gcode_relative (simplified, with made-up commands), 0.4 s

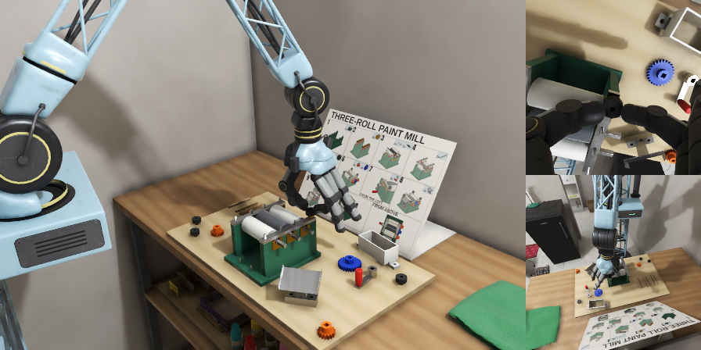R 639 -36 144, 1 -1 -100, 45 -90 2, 17, tips 0 -22 158, 30 102 174, 0 19 160, -30 94 176. Base. Camera 84 -971 720, 39 83 -41, 89 -45 -6

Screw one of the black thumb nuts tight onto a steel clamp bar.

G91 G1 X-0.7 Y-0.6 Z-0.1 A0.4 B0.1 C-47.5 S2.3
